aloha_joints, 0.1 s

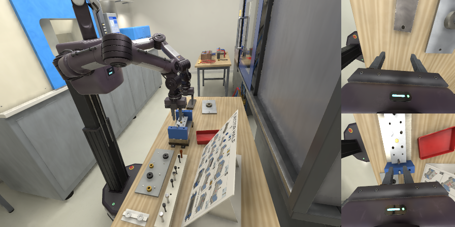R joints 103 19 -120 93 -63 11 77, 493 -78 163, 0 0 -100, 100 -7 0, 26. L joints 97 41 -127 88 -58 6 44, 510 263 89, 0 0 -100, 100 -6 0, 72. Torso joints 858. Base. Camera 644 -829 624, -21 85 -49, 98 18 -10
[1.687, 0.710, -2.213, 1.531, -1.005, 0.104, 0.763, 0.65, 1.806, 0.333, -2.097, 1.617, -1.107, 0.194, 1.344, 0.24, 0.858, 0.000, 0.000, 0.000]

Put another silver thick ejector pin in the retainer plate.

[1.687, 0.711, -2.214, 1.532, -1.005, 0.104, 0.763, 0.65, 1.828, 0.458, -2.130, 1.660, -1.106, 0.186, 1.252, 0.24, 0.858, 0.000, 0.000, 0.000]
